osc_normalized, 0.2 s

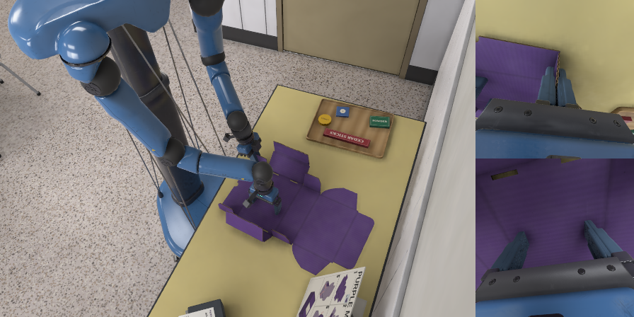R 455 4 775, 0 0 -100, -98 -18 0, 94. L 305 131 794, 30 5 -95, -18 98 0, 7. Base. Camera 1017 -550 2189, -45 37 -81, 74 67 -11

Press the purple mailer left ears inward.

[0.000, 0.000, 0.000, 0.000, 0.000, 0.000, -0.99, 0.097, 0.005, 0.063, 0.062, 0.099, -0.039, 0.91, 0.000, 0.000, 0.000]
